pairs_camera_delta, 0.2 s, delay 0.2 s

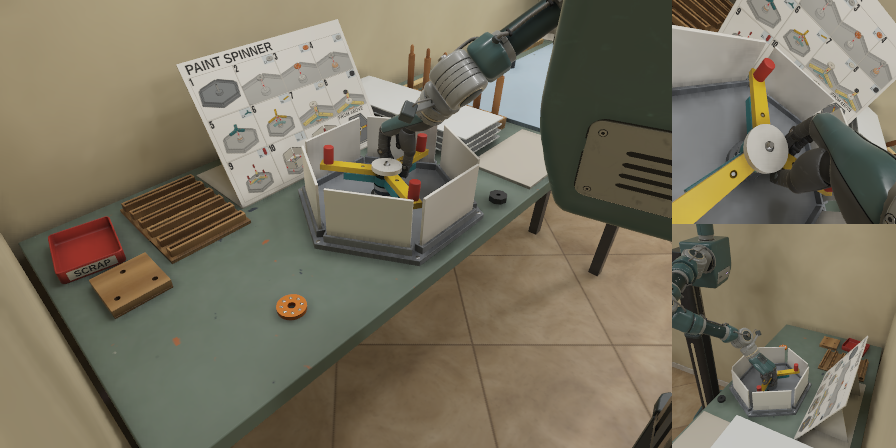R 121 -111 917, 4 80 60, -69 -41 60, 21, tips 14 31 127, 22 66 127, 3 67 128, -11 43 55, -21 51 105. Base. Camera 529, -5 -80 -60

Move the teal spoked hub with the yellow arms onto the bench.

position x=+2 y=-6 z=-7 rotation rx=+0.8 ry=-0.1 rz=-0.1 grip=-15 thumb thumb_x=+5 thumb_y=+29 thumb_z=-9 index index_x=-1 index_y=-13 index_z=-4 middle middle_x=+0 middle_y=-13 middle_z=-5 ring ring_x=+0 ring_y=+0 ring_z=+0 little little_x=+2 little_y=+4 little_z=+1 | base forward=+0 left=+0 turn_left=+0.0
